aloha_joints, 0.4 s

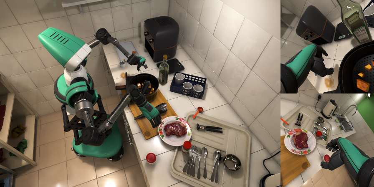R joints 122 93 -79 108 64 -109 58, 392 -532 263, -1 0 -100, 55 -84 -1, 54, tips 15 12 124, 21 81 126, 4 81 126, -12 82 122, -27 84 109. L joints 122 4 -104 83 77 -105 104, 529 0 164, 0 21 -98, -81 -58 -13, 32, tips 15 -14 124, 15 -79 125, 7 -43 74, -10 -40 66, -21 -39 59. Torso joints 241. Base. Camera 170 -998 1123, 20 60 -77, 93 -36 -4
[2.130, 0.077, -1.816, 1.444, 1.338, -1.833, 1.807, 0.34, 0.015, -0.014, 0.124, 0.015, -0.079, 0.125, 0.007, -0.043, 0.074, -0.010, -0.040, 0.066, -0.021, -0.039, 0.059, 2.134, 1.617, -1.386, 1.892, 1.109, -1.905, 1.016, 0.56, 0.015, 0.012, 0.124, 0.021, 0.081, 0.126, 0.004, 0.081, 0.126, -0.012, 0.082, 0.122, -0.027, 0.084, 0.109, 0.241, 0.000, 0.000, 0.000]

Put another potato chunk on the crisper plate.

[2.152, 0.494, -1.839, 1.763, 1.230, -1.577, 1.520, 0.34, 0.014, -0.014, 0.124, 0.015, -0.079, 0.125, 0.007, -0.043, 0.074, -0.010, -0.040, 0.066, -0.021, -0.039, 0.059, 2.133, 1.617, -1.386, 1.893, 1.108, -1.906, 1.017, 0.56, 0.015, 0.012, 0.124, 0.021, 0.081, 0.126, 0.004, 0.081, 0.126, -0.012, 0.082, 0.122, -0.027, 0.084, 0.109, 0.241, 0.000, 0.000, 0.000]
